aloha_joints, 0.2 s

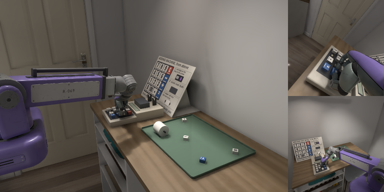R joints -17 80 36 39 -72 -77, 519 263 48, -7 2 -100, 9 100 2, 1, tips 18 32 104, 18 62 105, 7 33 70, -8 29 64, -18 31 57. Torso joints 695. Base. Camera 163 -818 558, 40 85 -34, 90 -44 -4
[-0.289, 1.398, 0.036, 0.674, -1.262, -1.340, 0.01, 0.018, 0.032, 0.104, 0.018, 0.062, 0.105, 0.007, 0.033, 0.070, -0.008, 0.029, 0.064, -0.018, 0.031, 0.057, 0.695, 0.000, 0.000, 0.000]

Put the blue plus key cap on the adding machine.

[-0.291, 1.410, 0.036, 0.657, -1.272, -1.326, 0.04, 0.018, 0.030, 0.105, 0.018, 0.064, 0.105, 0.007, 0.033, 0.070, -0.008, 0.029, 0.063, -0.016, 0.031, 0.057, 0.695, 0.000, 0.000, 0.000]
